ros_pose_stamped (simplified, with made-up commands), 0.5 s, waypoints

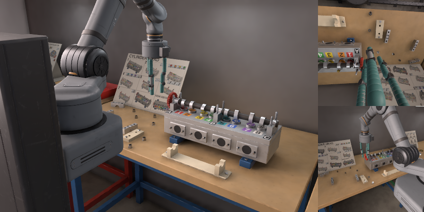R 566 147 1025, -2 -1 -100, -70 72 1, 42. Base. Camera -318 -538 1359, 75 56 -34, 60 -80 0
pose: {position: {x: 0.5664, y: 0.1468, z: 1.0248}, orientation: {x: 0.377, y: -0.926, z: 0.000, w: 0.009}}
gripper: {position: 0.0417}
base: {forward: 0.0000, left: 0.0000, turn_left: 0.000}

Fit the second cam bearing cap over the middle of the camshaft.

pose: {position: {x: 0.5251, y: 0.2535, z: 0.8818}, orientation: {x: 0.460, y: -0.888, z: -0.004, w: 0.000}}
base: {forward: 0.0000, left: 0.0002, turn_left: 0.000}
